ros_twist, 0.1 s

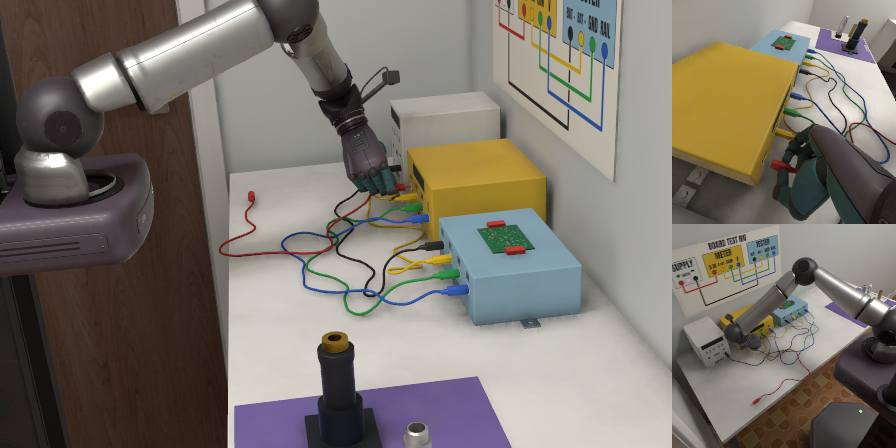R 561 288 33, 42 15 -89, -4 -98 -19, 2, tips 17 34 106, 18 57 108, 7 45 63, -10 43 55, -22 42 51. Base. Camera 343 -1234 608, 6 92 -38, 99 -10 -7

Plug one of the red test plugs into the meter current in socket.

twist: {linear: {x: 0.000, y: 0.000, z: 0.000}, angular: {x: 0.00, y: 0.00, z: 0.00}}
gripper: {position: 0.000}
thumb: {thumb_x: 0.001, thumb_y: 0.010, thumb_z: -0.009}
index: {index_x: -0.001, index_y: -0.010, index_z: -0.009}
middle: {middle_x: 0.000, middle_y: 0.000, middle_z: 0.000}
ring: {ring_x: 0.000, ring_y: 0.000, ring_z: 0.000}
little: {little_x: 0.000, little_y: 0.000, little_z: 0.000}
cmd_vel: {linear: {x: -0.003, y: -0.001}, angular: {z: 0.00}}
